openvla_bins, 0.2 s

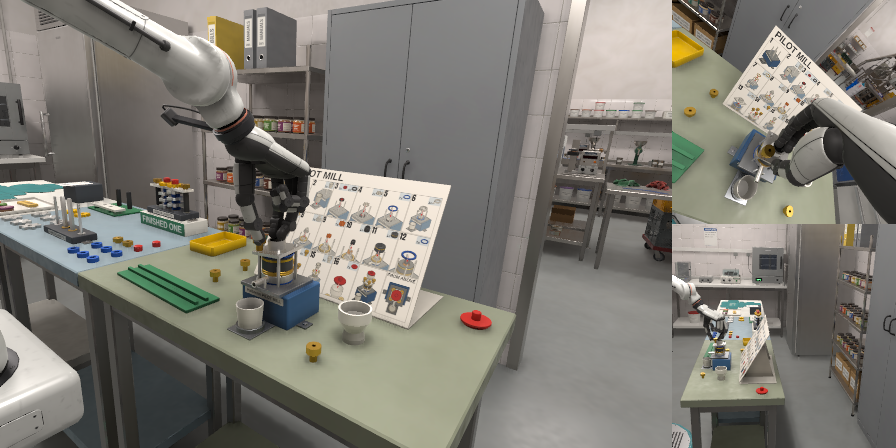R -124 14 711, 0 97 23, 60 -18 78, 22, tips 22 45 177, 31 89 179, 9 88 177, -14 57 94, -30 56 85. Base. Camera 371, 5 -97 -25

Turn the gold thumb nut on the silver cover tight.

129 128 129 130 95 120 32 128 128 128 128 128 128 128 128 128 128 128 128 128 128 128 128 128 128
